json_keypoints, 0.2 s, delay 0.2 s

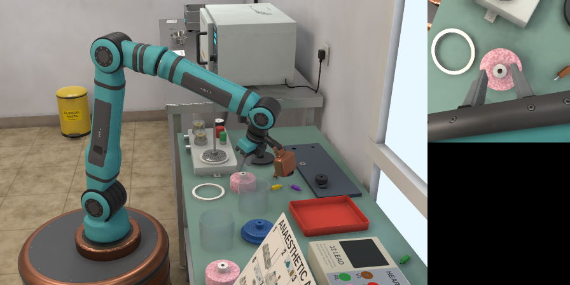R 607 -110 90, -30 22 -93, 59 81 0, 38. Base. Camera 685 -1605 849, -11 90 -41, 99 11 -1
{"arm": {"points": [643.6, -136.9, 201.5, 590.2, -133.5, 90.2, 624.6, -86.5, 90.4]}, "base": [0.0, 0.0, 0.000]}

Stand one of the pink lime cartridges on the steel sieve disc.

{"arm": {"points": [644.2, -137.8, 178.3, 591.0, -134.6, 66.9, 625.4, -87.6, 67.1]}, "base": [0.1, 0.0, 0.000]}
